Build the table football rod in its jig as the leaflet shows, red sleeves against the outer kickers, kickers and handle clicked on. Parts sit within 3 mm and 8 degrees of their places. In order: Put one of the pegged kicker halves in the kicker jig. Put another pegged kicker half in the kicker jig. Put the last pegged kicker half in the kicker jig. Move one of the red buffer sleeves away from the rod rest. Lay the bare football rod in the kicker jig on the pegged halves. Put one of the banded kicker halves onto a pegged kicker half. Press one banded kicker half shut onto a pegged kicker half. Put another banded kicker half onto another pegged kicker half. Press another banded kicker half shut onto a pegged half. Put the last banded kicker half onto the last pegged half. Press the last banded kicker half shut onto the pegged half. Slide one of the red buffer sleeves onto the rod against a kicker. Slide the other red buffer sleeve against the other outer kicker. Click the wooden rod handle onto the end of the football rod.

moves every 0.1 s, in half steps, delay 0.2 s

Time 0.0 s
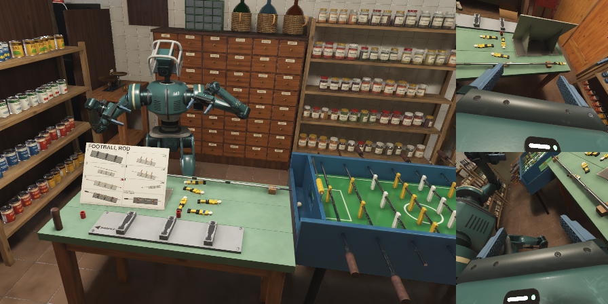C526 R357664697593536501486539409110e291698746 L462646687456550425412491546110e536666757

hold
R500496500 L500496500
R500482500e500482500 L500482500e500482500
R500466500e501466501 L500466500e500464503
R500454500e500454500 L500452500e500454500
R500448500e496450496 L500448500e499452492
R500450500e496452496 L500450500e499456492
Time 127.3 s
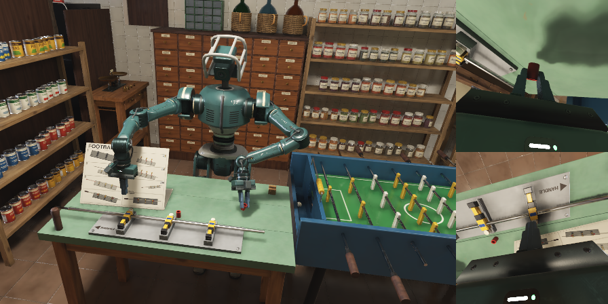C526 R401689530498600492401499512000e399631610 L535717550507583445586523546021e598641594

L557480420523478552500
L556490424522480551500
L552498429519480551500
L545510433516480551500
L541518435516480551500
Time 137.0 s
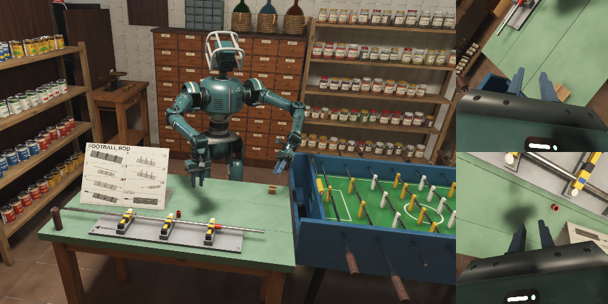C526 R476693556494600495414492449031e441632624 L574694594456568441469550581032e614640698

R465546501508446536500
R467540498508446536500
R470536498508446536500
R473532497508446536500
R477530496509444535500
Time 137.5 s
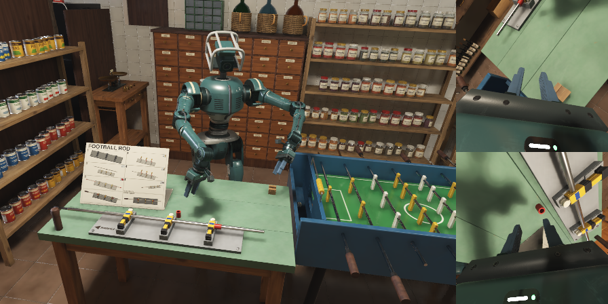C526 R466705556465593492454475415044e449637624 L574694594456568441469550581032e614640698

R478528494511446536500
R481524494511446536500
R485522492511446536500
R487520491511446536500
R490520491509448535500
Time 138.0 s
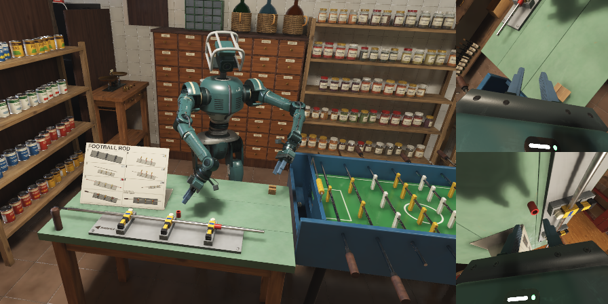C526 R460713554443579475512478403044e450641625 L574694594456568441469550581032e614640698

R491518489509452532500
R492516491509460529500
R494514492506472521500
R498514493505482512500
R498508496503492505500
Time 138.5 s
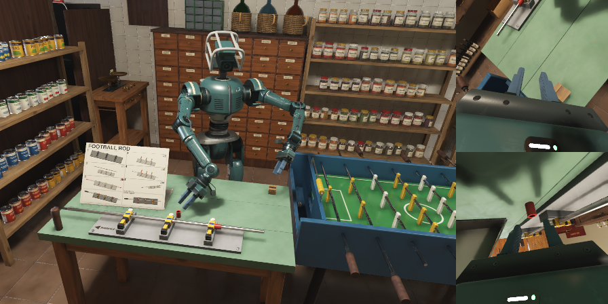C526 R458718552437563455557497418044e450643625 L574694594456568441469550581032e614640698

hold
hold
R496508496
R491518492499500499500
R487526491
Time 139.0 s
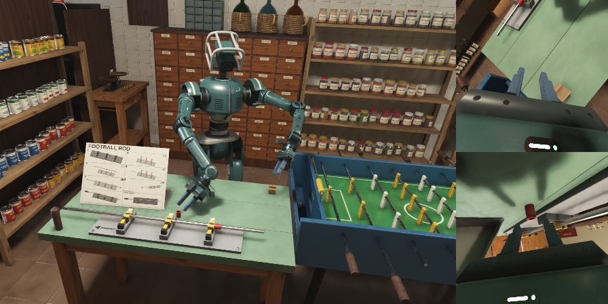C526 R458720551438562452561500421044e450645625 L574694594456568441469550581032e614640698

R484528488
R485526490
R490520491
hold
R499502499
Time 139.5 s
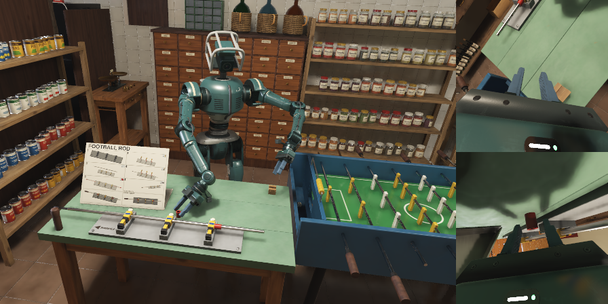C526 R454727548438562452561500421044e452650627 L574694594456568441469550581032e614640698

hold
R500500500499500501471
hold
hold
hold
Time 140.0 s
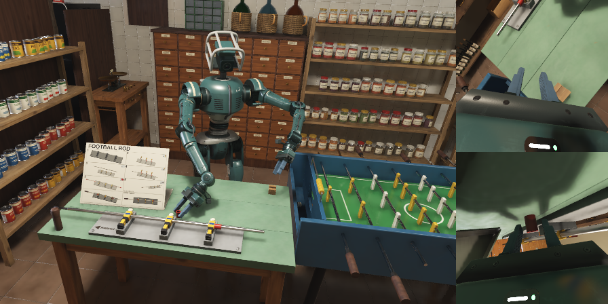C526 R454727548438561451561500421035e453651627 L574694594456568441469550581032e614640698

hold
hold
R500500500500500500493
R500500500500500500504
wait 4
R499488499
R499470499
R497442500
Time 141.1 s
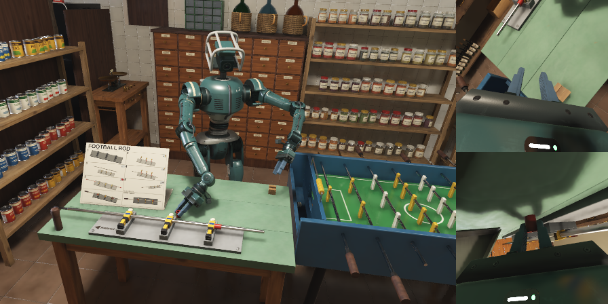C526 R454727548438561451561500421021e454652627 L574694594456568441469550581032e614640698

R499418501501500499500
R501398501
R504390504
R504394504
R500408500
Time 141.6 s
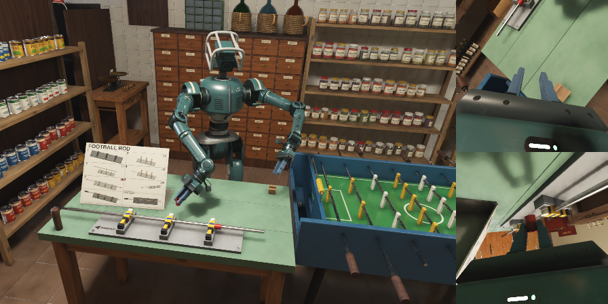C526 R454707548438562451561499421021e444638624 L574694594456568441469550581032e614640698

R499434499
R499460499
R499480499
hold
hold
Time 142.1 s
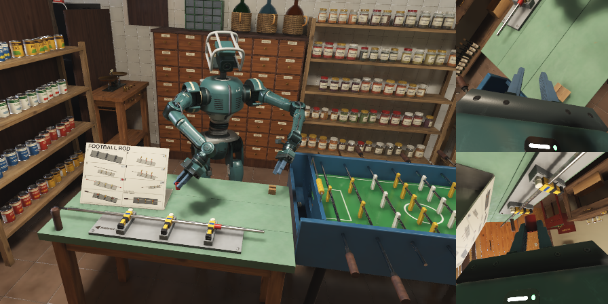C526 R454688548438561451561499421021e438626624 L574694594456568441469550581032e614640698

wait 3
B500498500
B500495500
B499492500
B499488499
B498485499
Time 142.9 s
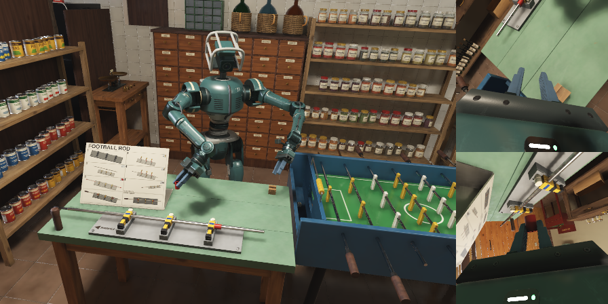C526 R453687548438561451561499421021e437625624 L573694594456568441469550581032e613640698

B498482500
B498479500
B497476500
B497473499
B496470499
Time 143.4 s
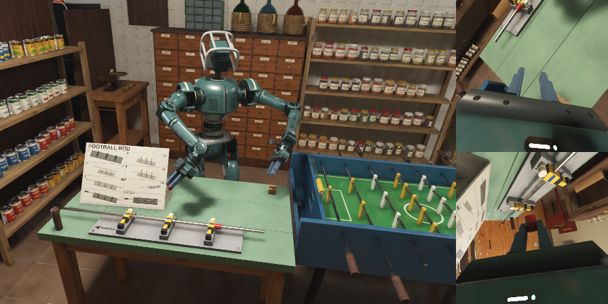C526 R444687545438561452561499421021e429625622 L564694591456568441469550581032e605640695

B496468499
B496467500
B496466500
B496464499
B496463499
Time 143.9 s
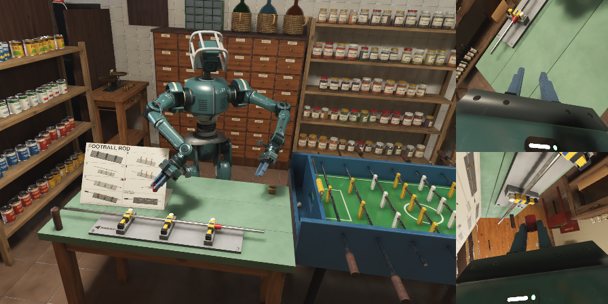C526 R428687541438561452561499421021e413625617 L548694587456568441469550581032e589640690

B496462499
B495461499
B495461499
B496461500
B496462500
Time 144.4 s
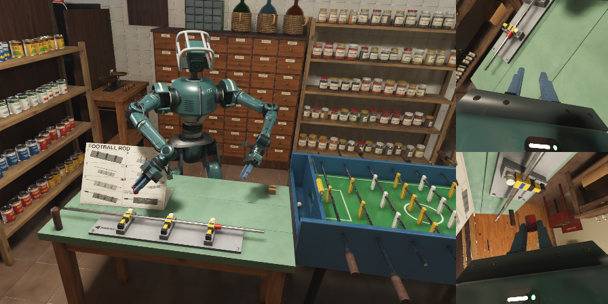C526 R408687535437561452561499420021e393625612 L528694580456568442469550581032e569640684

B496463499
B496464499
B496464499
B496466499
B496468499
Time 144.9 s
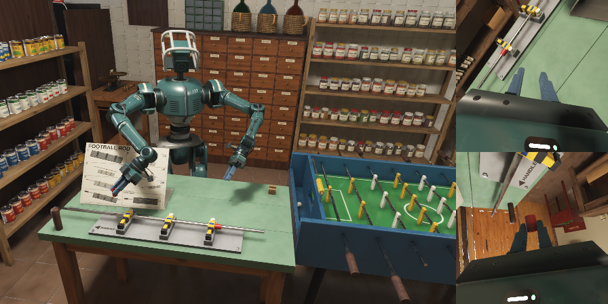C526 R387687529437561452560499420021e372625606 L508694574456568442470550581032e549640678

B496471500
B497474500
B497476500
B497478499
B498481499
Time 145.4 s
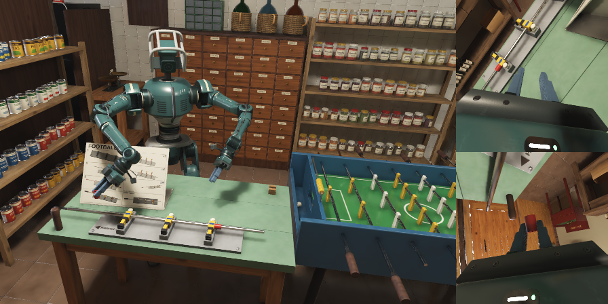C526 R370687525437561452560499420021e356625601 L491694570456568442470550581032e532640673

B499484500
B499488500
B499491500
B499495500
R501500501
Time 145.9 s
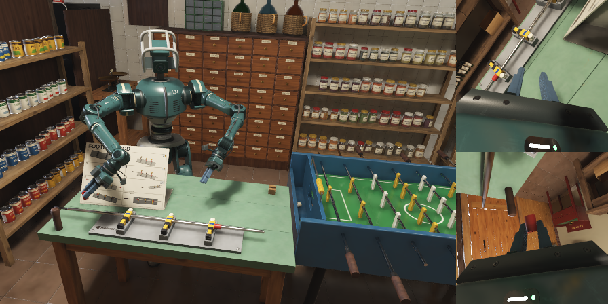C526 R361687522437561452560499420021e346625599 L481694567456568442470550581032e523640670

hold
hold
hold
hold
R490506502501500493500
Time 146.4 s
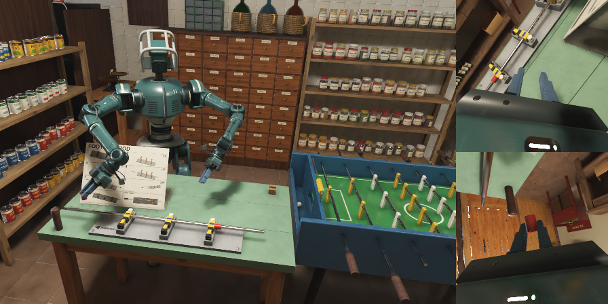C526 R360687522437561452560499420021e345625598 L480694566456568442470550581032e521640670

R476512506502500483500
R453520511504500466500
R433528518504500453500
R414528528503502442500
R405522539504504435500
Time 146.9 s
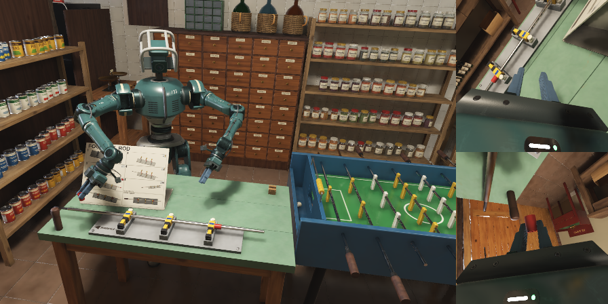C526 R354690523446570453560493420021e335625600 L480694566455568442470550581032e521640670

R404518546501506432500
R408518547500506433500
R415522545500508436500
R423526542500510439500
R435530534499510446500
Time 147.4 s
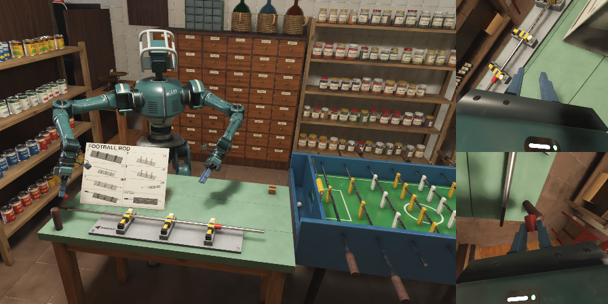C526 R330696533493590457543464417021e300628622 L480694566455568442470550581032e521640670

R442534526500510452500
R453536520499508459500
R463538515499506465500
R469540510499506467500
R474542509500506470500
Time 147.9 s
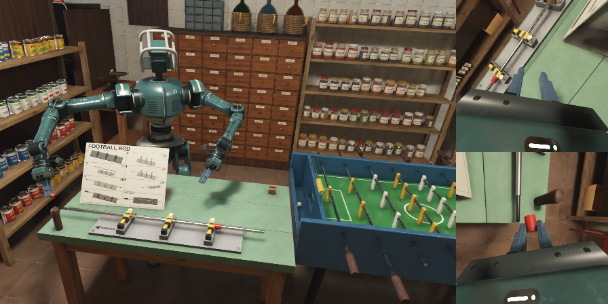C526 R312704542532584456514450414021e289631636 L480694566456568442470550581032e521640670

R476546506500506470500
R483548501498506472500
R494542498497506479500
R505530497499504486500
R507516498
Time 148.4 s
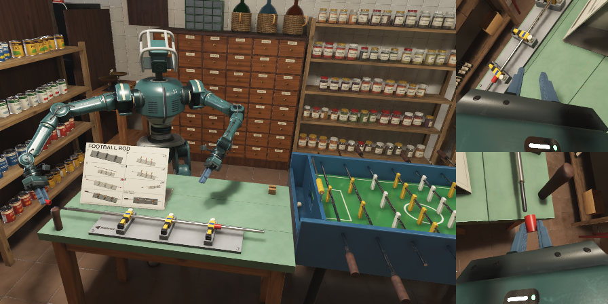C526 R305717544552572454494450414021e293637631 L480694566456568442470550581032e521640670

hold
hold
hold
R508500499
R518502500
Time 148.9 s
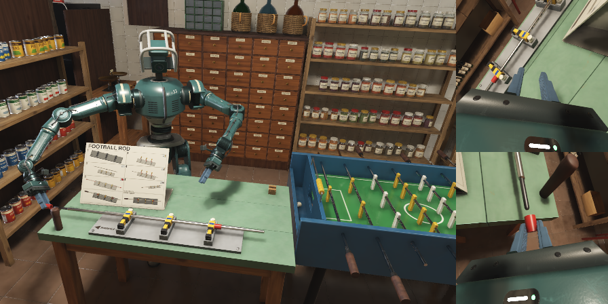C526 R306722544555569453489450414021e296641629 L480694566456568442470550581032e521640670

R520502499
R514500499
R511500499
R508500499
R510500498
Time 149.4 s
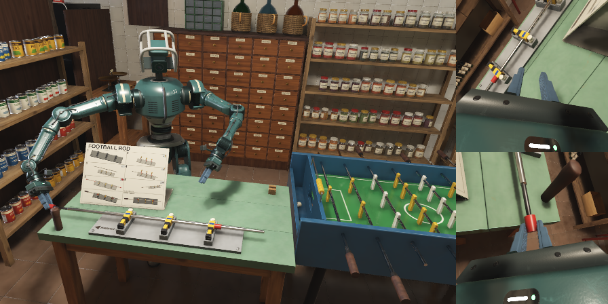C526 R309722544555569453489450414021e295640629 L480694566456568442470550581032e521640670

R510500498
hold
hold
hold
R511500499
